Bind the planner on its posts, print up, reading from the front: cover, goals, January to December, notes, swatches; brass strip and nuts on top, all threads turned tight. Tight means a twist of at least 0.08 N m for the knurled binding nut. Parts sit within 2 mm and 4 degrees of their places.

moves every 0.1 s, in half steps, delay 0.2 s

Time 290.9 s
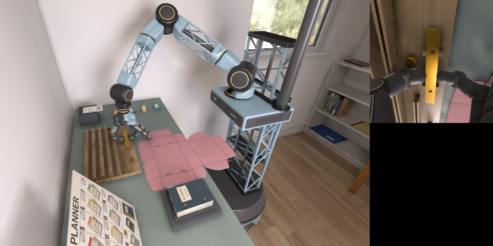C534 R424675473496600498593504536015t500480658i530622659m500518660r470623658e477532547

Ri500499501r500497502
Rt500503499i500497502r500497503
Rt500503499i500497502r500499501
Ri500498502
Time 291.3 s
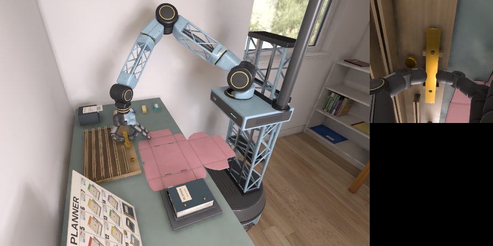C534 R424675473496600498593504536014t500480658i530621661m500518660r470619662e477532547

R499500498i500494504r500499500
R499500498502500496500
Ri500496503r500499501
R500500500503500493500i500497502r500494504
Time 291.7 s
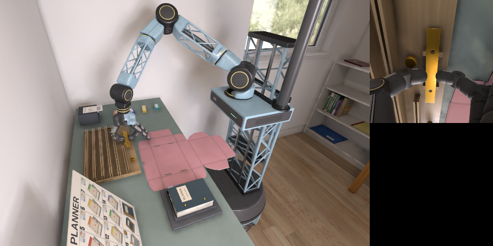C534 R424675472496600498593504536013t500481658i530617664m500517660r470617664e477532547

R500498500r500495504
Rr500498501
R500500500t500502499r500499501
Rm500497499r500499500
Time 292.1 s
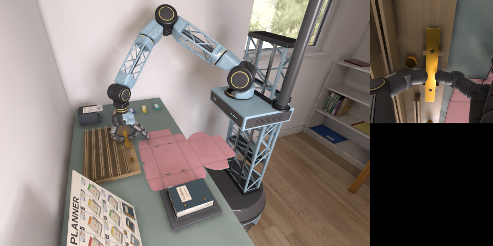C534 R424675472500600500593500536011t500482657i530611668m500516659r470612667e476534547

R500498500
hold
Rt500502499m500496499r500499500
hold
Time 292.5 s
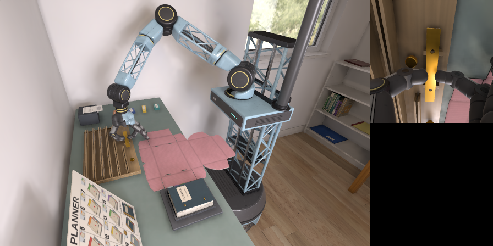C534 R424674472500600500593500536010t500482657i530610668m500516659r470611668e476534547

hold
hold
hold
hold
